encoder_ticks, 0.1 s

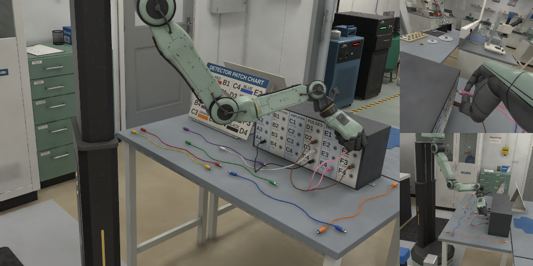R joints 6 29 76 -26 -71 73, 786 -142 171, 36 13 -93, 33 -94 0, 1, tips 23 40 129, 25 66 131, 8 54 78, -13 51 69. Torso joints 808. Base. Camera -266 -1411 831, 32 87 -37, 95 -32 4
2118,2378,2912,1754,1239,2878,1,23,40,129,25,66,131,8,54,78,-13,51,69,808,0,0,2048

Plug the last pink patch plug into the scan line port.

2116,2387,2900,1752,1234,2881,0,24,49,126,26,59,127,8,54,77,-13,51,67,808,0,0,2048
